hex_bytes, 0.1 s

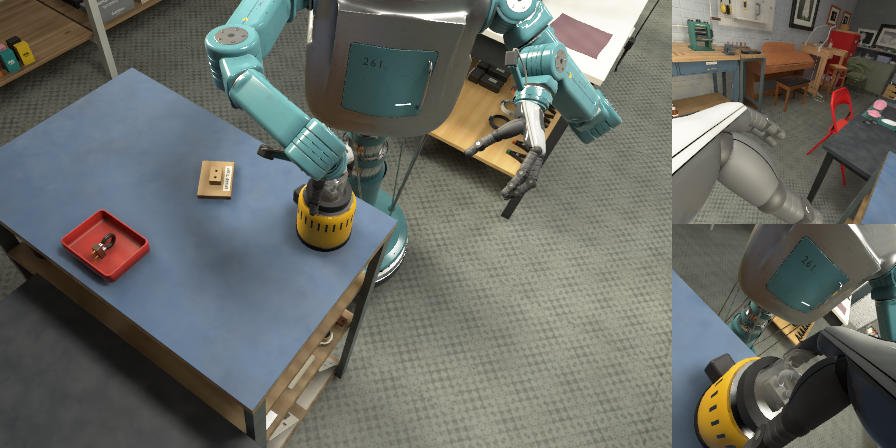R 61 718 614, 0 100 -2, 47 2 88, 96, tips 15 -12 123, 21 104 125, 4 106 125. L 342 635 610, -67 64 -37, -48 0 88, 90, tips 15 6 124, 21 -99 126, 4 -99 126. Base. Camera 851, 8 80 59, 99 -10 0

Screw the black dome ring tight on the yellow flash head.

8007F680C8008008000007FD85380A7FF7C08108007D7800800800800800800800109800800800800800800800800800800800800
